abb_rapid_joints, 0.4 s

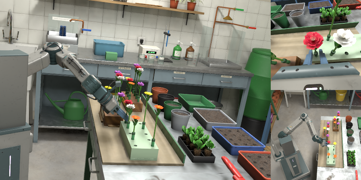R joints 70 71 -86 118 126 64 96, -281 -501 92, -38 -66 -64, -87 49 0, 22. Torso joints 508. Base. Camera -1358 470 637, 70 -66 -27, -65 -75 13
MoveAbsJ [69.6,70.8,-86.1,118.4,125.8,63.8,95.9], vmax, fine, tool0;
g_MoveTo 22.4;
Set_torso [508.1];
Set_base [0.0,0.0,0.0];

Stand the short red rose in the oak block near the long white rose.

MoveAbsJ [69.8,70.7,-86.1,118.3,125.7,63.8,95.9], vmax, fine, tool0;
g_MoveTo 11.4;
